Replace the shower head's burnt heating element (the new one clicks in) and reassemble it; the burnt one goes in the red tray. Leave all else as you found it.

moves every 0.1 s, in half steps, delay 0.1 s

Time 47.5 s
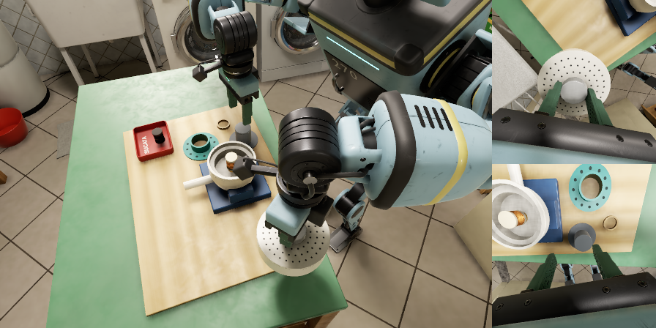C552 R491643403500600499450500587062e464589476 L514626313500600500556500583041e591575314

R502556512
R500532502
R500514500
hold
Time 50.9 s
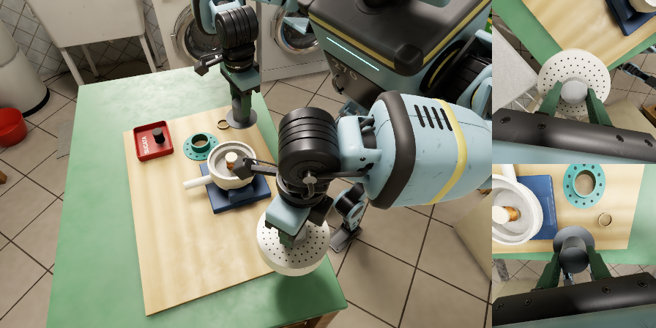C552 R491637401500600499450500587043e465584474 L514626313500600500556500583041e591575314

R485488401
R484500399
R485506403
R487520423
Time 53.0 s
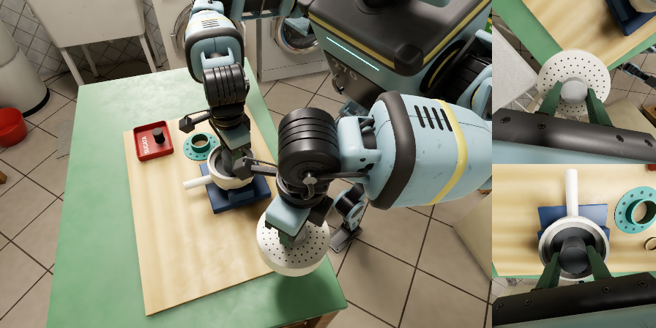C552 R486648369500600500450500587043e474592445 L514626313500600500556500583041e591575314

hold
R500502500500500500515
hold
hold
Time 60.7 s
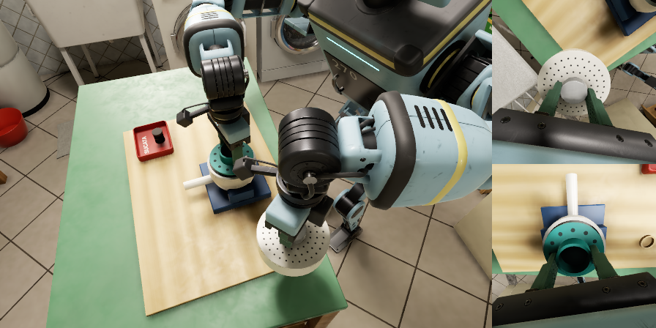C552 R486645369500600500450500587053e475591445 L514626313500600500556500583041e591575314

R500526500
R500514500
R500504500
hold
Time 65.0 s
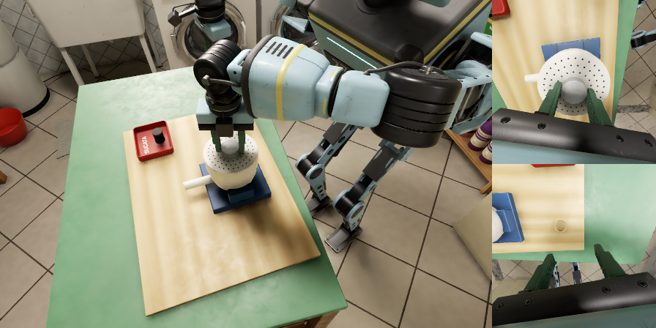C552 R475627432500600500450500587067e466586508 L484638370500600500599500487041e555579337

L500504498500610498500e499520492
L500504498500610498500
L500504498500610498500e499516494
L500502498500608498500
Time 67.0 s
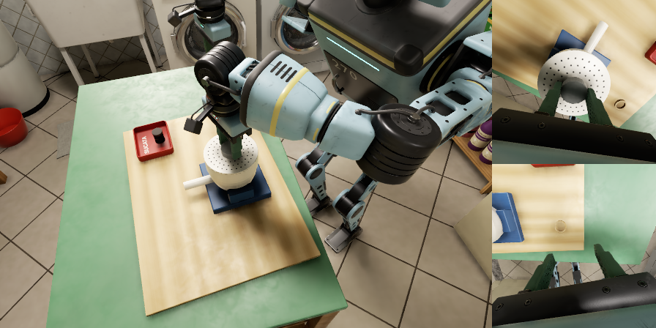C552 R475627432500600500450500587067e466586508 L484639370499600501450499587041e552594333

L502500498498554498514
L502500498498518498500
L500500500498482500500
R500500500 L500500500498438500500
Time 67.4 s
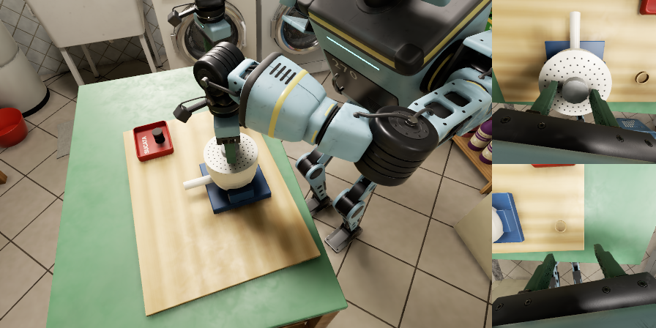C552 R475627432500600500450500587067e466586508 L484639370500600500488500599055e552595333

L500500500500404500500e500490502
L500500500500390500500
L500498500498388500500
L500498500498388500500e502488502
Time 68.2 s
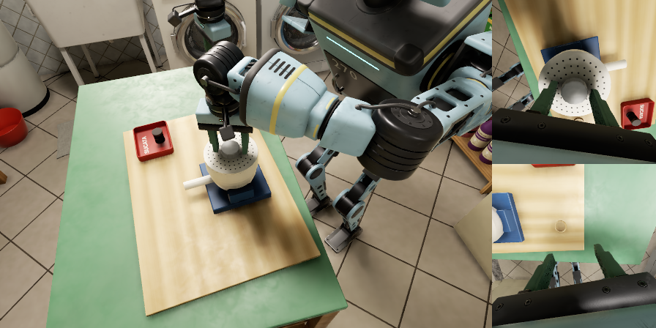C552 R475627432500600500450500587067e466586508 L484639370500600500400500502055e553591333

L500500500500388500500
L498500500498388500500
L500500500498388500500e503486504
L500500500500388500500
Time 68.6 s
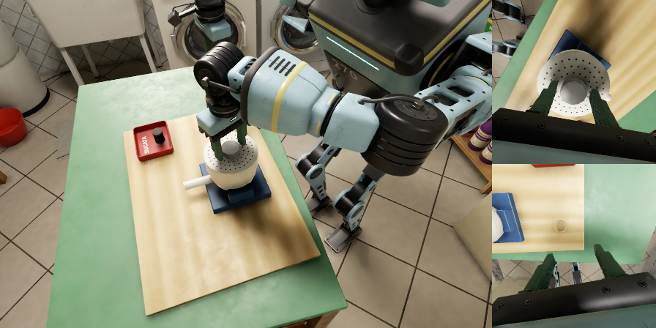C552 R475627432500600500450500587067e466586508 L484639370500600500432500427055e553589334

L500500500500388500500e505484503
L500500500500388500500
L500498500498392500500e503482506
L500500500500412500500
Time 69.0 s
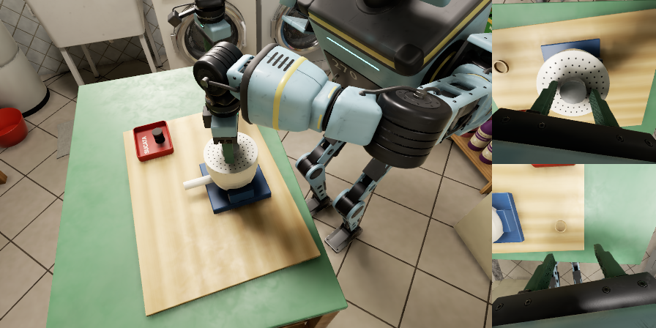C552 R475627432500600500450500587067e466586508 L484639370500600500509500400055e554585335

L500500502500438502481
L500500500500478500500
L500500500500518500500
L500500498500560500500e500506498
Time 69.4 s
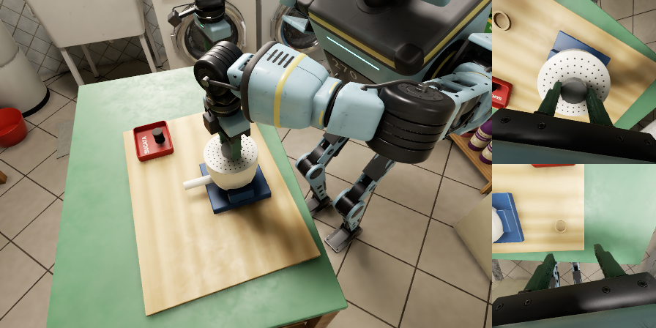C552 R475627432500600500450500587067e466586508 L484639370500600500550500414042e554584335

L500500498500594500500
L500500498500610500493e497512496
L500500498500612500500
L500500498500612500504
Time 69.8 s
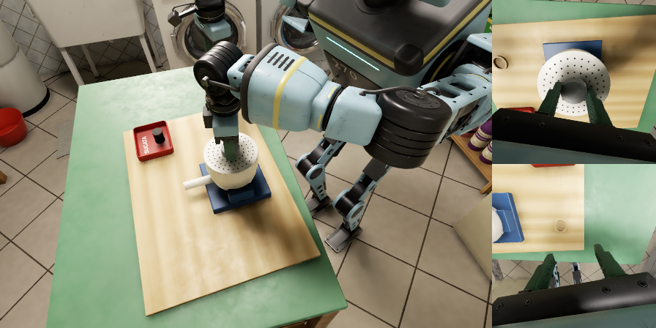C552 R475627432500600500450500587067e466586508 L484639370500600500483500401042e553587334

L500500498502612498500e498512498
L500500498502612498500
L500500498502610498500
L500500498502610498500e500510498
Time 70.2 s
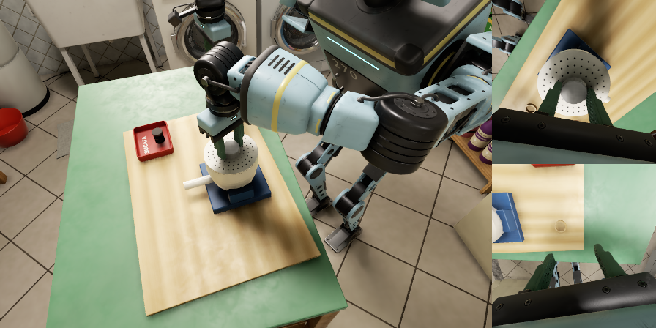C552 R475627432500600500450500587067e466586508 L484639370500600500421499438042e553589334

L502500498502612498500
L502500498502612498500
L502500498502612498500e494510501
L502500498499612496500
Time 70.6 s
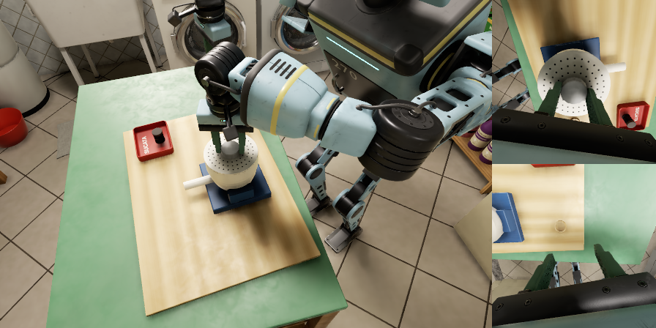C552 R475627432500600500450500587067e466586508 L484639370499600500401499517042e553592333

L502500498500612498500e498506500
L502500498500610498500
L502500498500606498500
L502500498500588498500e496504503
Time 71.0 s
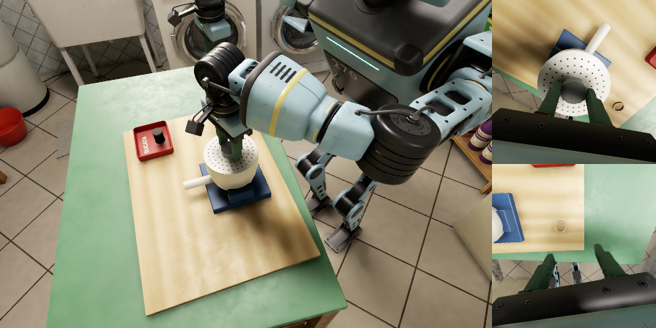C552 R475627432500600500450500587067e466586508 L484639370499600501446499584042e552594333

L502500498498564498500
L502500498498536498500
hold
hold
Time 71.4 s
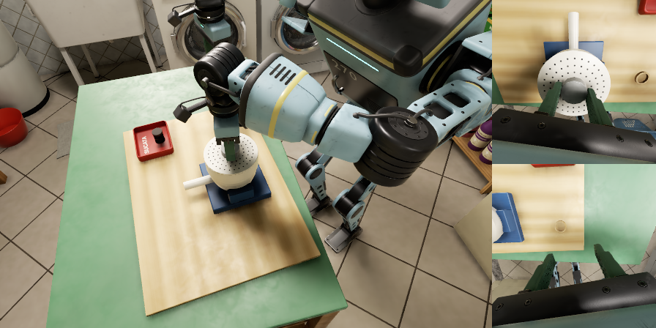C552 R475627432500600500450500587067e466586508 L484639370499600501493499600042e552595333

hold
L502500498498488498514
L502500498498470498500
L502500498498436500500
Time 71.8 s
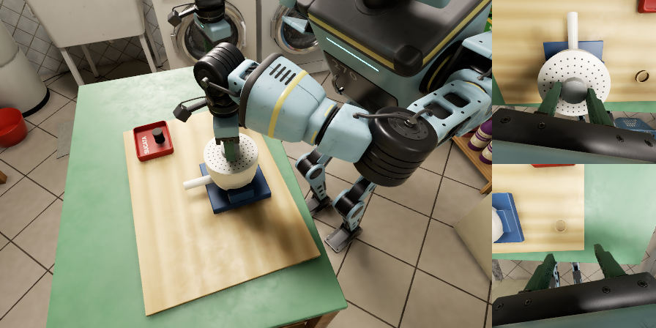C552 R475627432500600500450500587067e466586508 L484639370500600500488500599055e552595333

L500500500498406500500e502486502
L500500502500392500500
L500500502500388500500
L500504500500388500500e500492502
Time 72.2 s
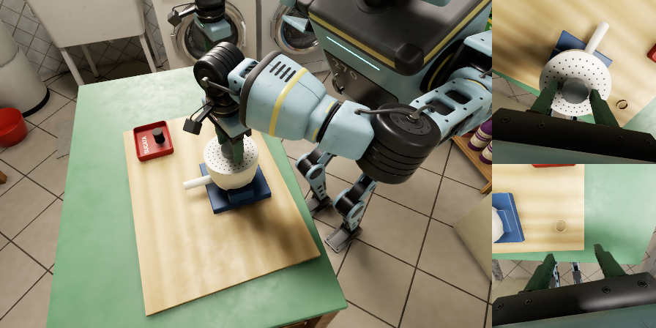C552 R475627432500600500450500587067e466586508 L484639370500600500427500568056e552593333

L500500500498388500500
L500498500498388500500
L500498500500388500500e502488502
L500500500500388500500
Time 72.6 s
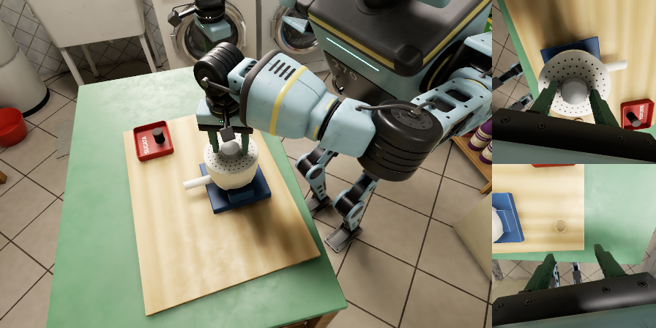C552 R475627432500600500450500587067e466586508 L484639370500600500400500491056e553591333

L500500500498388500500e503484504
L500500500498388500500
L500498502500388502500e502486502
L500500500500388502500
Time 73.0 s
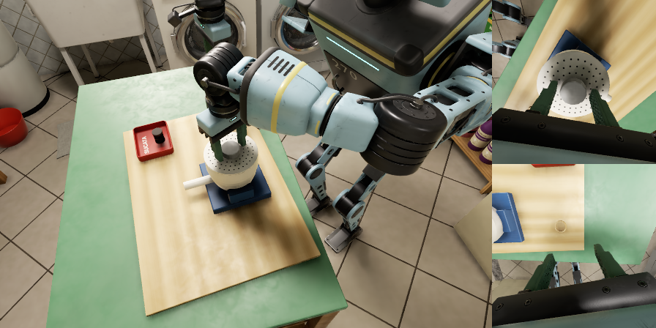C552 R475627432500600500450500587067e466586508 L484639370500600500440500420056e553588334

L500500500500390500500e503486504
L500502500500390500500
L500500500498392500500e503482506
L500498500500410500500
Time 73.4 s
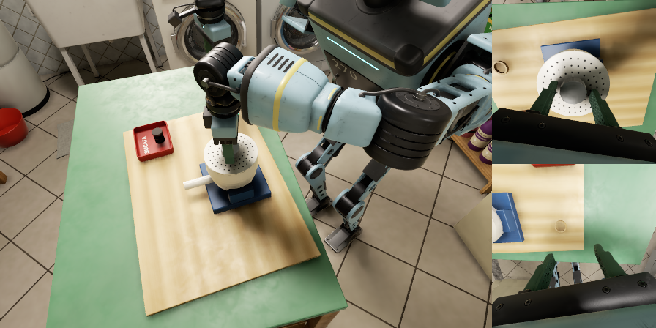C552 R475627432500600500450500587067e466586508 L484639370500600500508500400056e554586334

L500498500500438500481
L500500500500478500500
L500500500500516500500
L500500498500560500500e500506498
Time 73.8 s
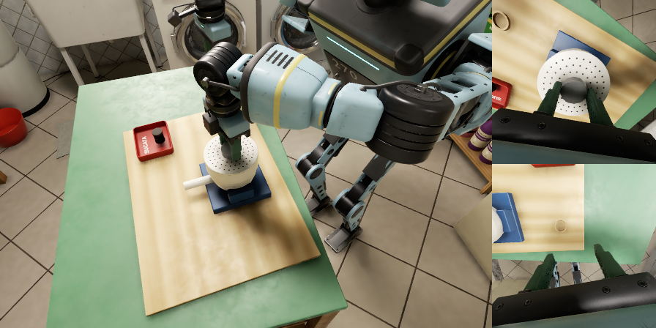C552 R475627432500600500450500587067e466586508 L484639370500600500550500414042e554584335

L500500498500596500500
L500500498500610500493e497512496
L502500498502612500500
L502500498502612498500
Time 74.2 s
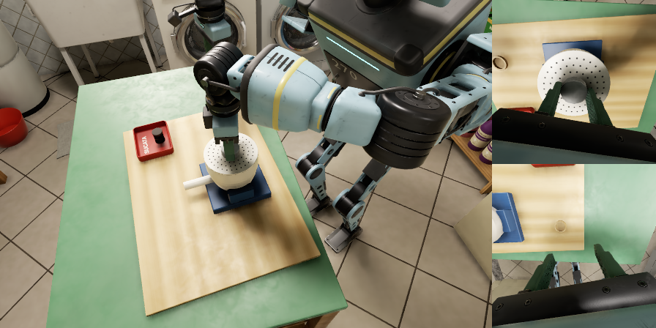C552 R475627432500600500450500587067e466586508 L484639370500600500483500401042e553587334

L502500498502612498504e499514496
L502502498502612498500
L502502498502610498500
L502502498502610498500e498510498
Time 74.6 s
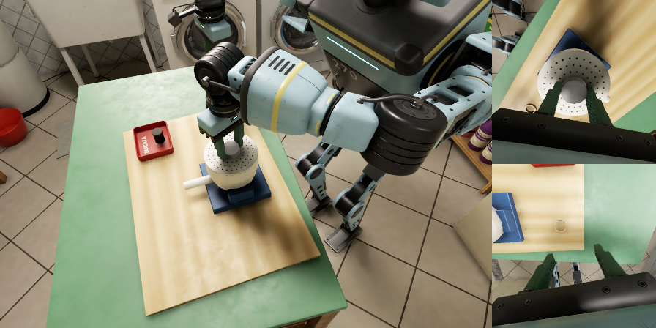C552 R475627432500600500450500587067e466586508 L484639370499600500415499447042e553591333

L502502498502612498500
L502502498501612496500
L502502498499612496500e498510500
L502502498499612496500
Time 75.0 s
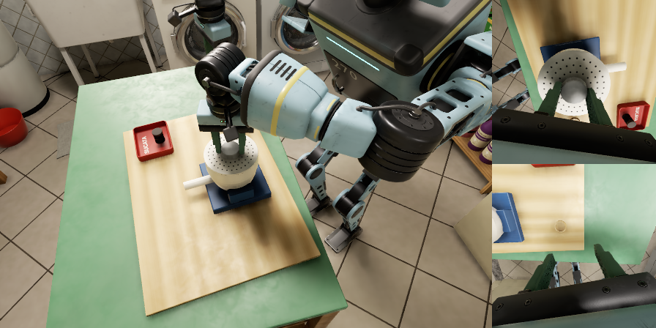C552 R475627432500600500450500587067e466586508 L484639370499600500401499517042e553593333

L502502498499612496500
L502502498497612496500e498504502
L502502498498606498500
L502502498498582498500
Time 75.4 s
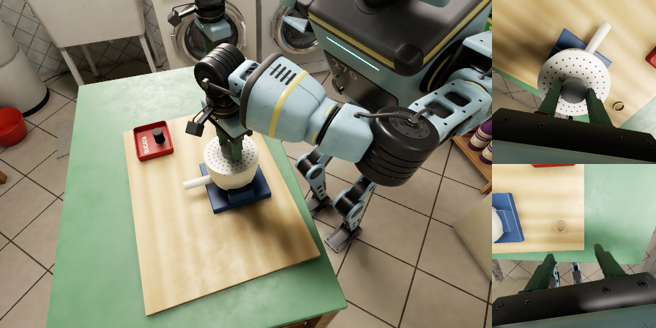C552 R475627432500600500450500587067e466586508 L484639370499600501455499589042e552595332

L502502498498554498500
L502502498498528498500
L504502497500514498500
hold
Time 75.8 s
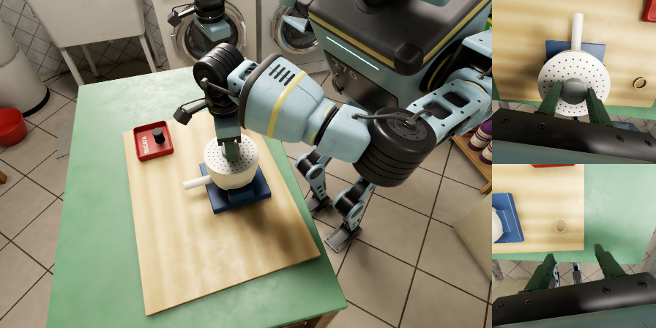C552 R475627432500600500450500587067e466586508 L484639370499600500485500599042e552595333

hold
L504502497500502498520
hold
hold
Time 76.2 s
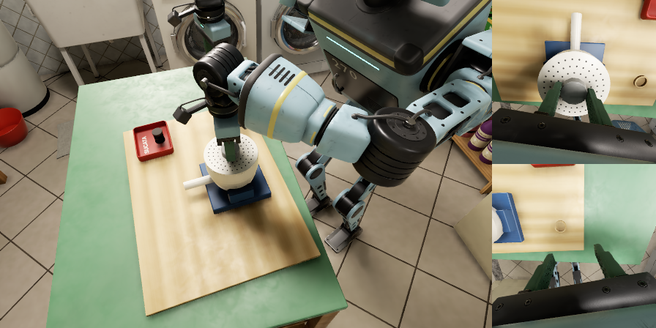C552 R475627432500600500450500587067e466586508 L484639370500600500486500599044e552596333

hold
L500498502
L500484502500490500500
L500464500500480500540
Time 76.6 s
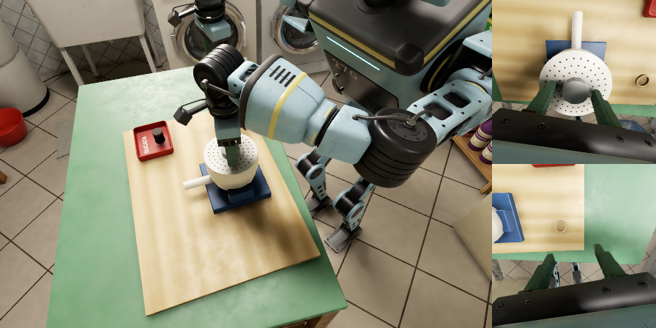C552 R475627432500600500450500587067e466586508 L484639370500600500486500599062e552595333

L505442495500474500540e509460505
L511428484498470500540e514452502
L529442458498466500500
L545466433500464500500
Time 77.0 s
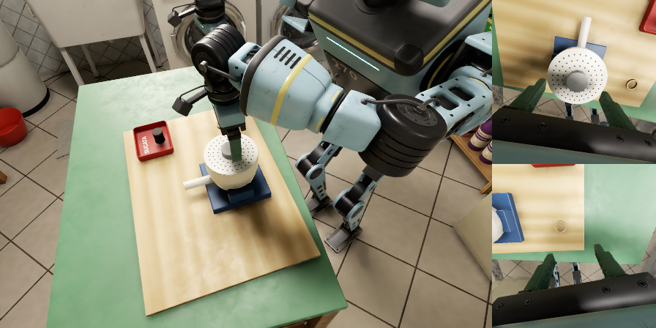C552 R475627432500600500450500587067e466586508 L485628368500600500469500595099e553589333

L555484417500464500500
L558490413500464500500e565498444
L558494415500466500500e572498447
L555494421500468500500e572486457
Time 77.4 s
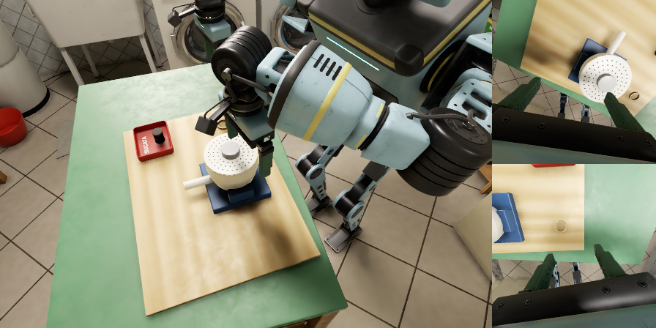C552 R475627432500600500450500587067e466586508 L496623351500600500444500583110e566587322

L542496440500472500500e554484472
L526496461500476500500e532486486
L511500482500486498500
hold
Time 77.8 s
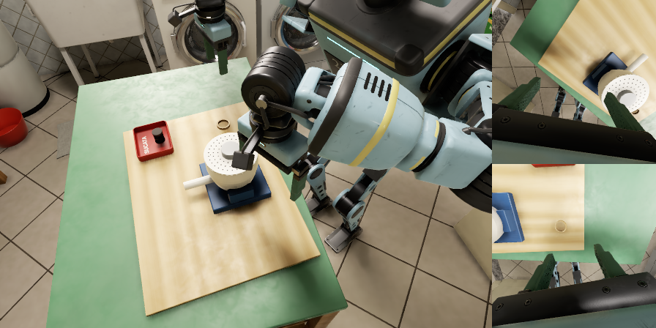C552 R475627432500600500450500587067e466586508 L505622338499600500428500569110e578585315

hold
hold
hold
hold
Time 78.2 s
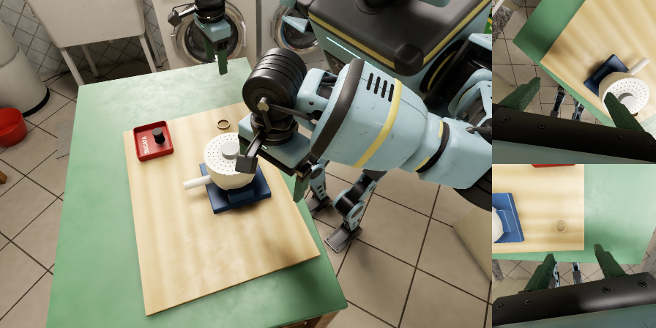C552 R475627432500600500450500587067e466586508 L506622337500600500426500568110e578584315

hold
hold
hold
hold
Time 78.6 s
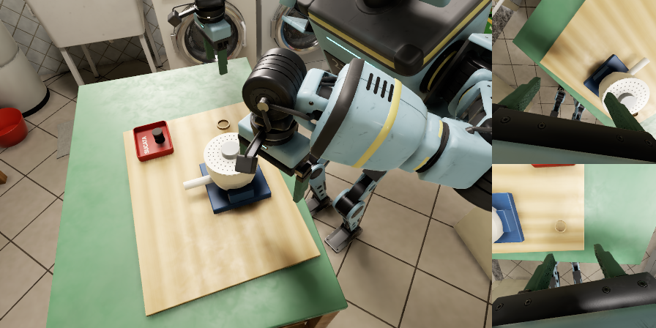C552 R475627432500600500450500587067e466586508 L506622337500600500427500568110e578584315

hold
hold
hold
hold
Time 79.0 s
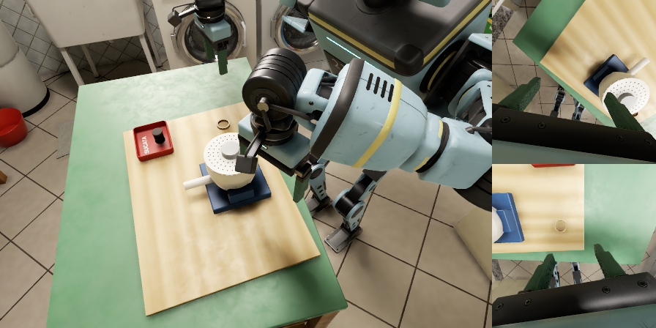C552 R475627432500600500450500587067e466586508 L506622337500600500427500568110e578584315

done
